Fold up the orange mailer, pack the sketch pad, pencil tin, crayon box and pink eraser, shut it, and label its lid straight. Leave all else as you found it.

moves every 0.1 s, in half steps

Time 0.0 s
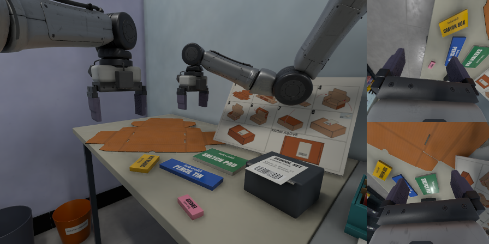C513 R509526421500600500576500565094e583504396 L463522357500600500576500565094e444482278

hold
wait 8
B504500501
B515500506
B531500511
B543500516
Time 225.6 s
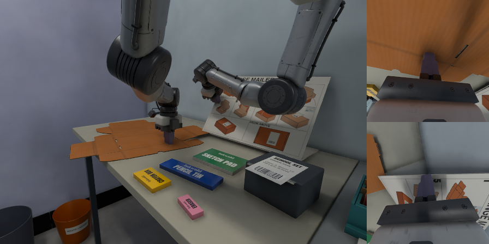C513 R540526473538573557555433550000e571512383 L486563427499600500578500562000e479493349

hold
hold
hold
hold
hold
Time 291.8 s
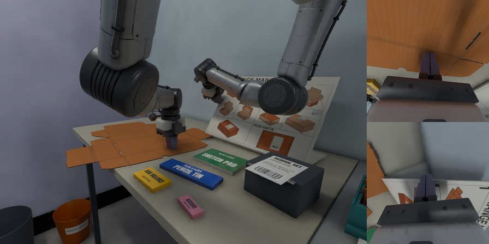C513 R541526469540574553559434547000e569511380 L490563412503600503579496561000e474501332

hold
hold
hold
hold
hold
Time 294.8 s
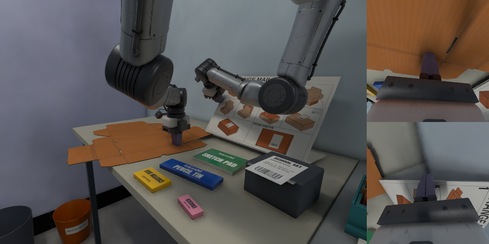C513 R542526471541574554558433547000e570512381 L494563422502600503579497561000e480497342

L476532461
L476532461
R513514501 L476532463
L474532461
L474532461
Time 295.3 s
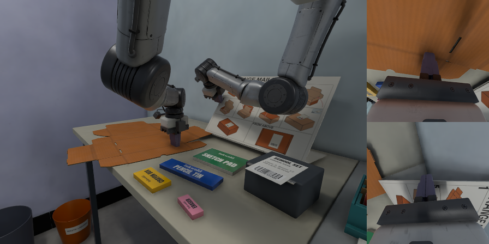C513 R542525471541573555558433547000e570512380 L492563420502600503579497561000e478498340

L474532461493500506500
L476532461
L476532461
L476532461
L476532461
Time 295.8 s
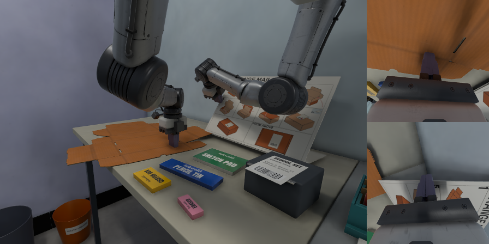C513 R542525471541573555558433547000e570512380 L491563419502600502579497561000e477498339

L476532461
L476532461
L476532461
L476532461
L476532461
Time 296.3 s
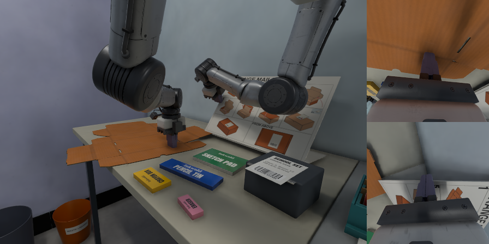C513 R542525471541573555558433547000e570512380 L489563418502600502579497561000e476499337

L476532461e486502485
L476532461
L476532461
L476532461
L476532463495500505500
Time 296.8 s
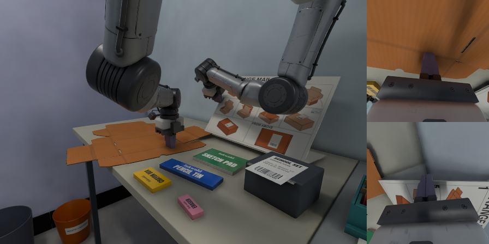C513 R542525471541573555558433547000e570511380 L488563416502600502579497561000e474499336

L476532463
L476532463
L476532461
L478532460
L478532460
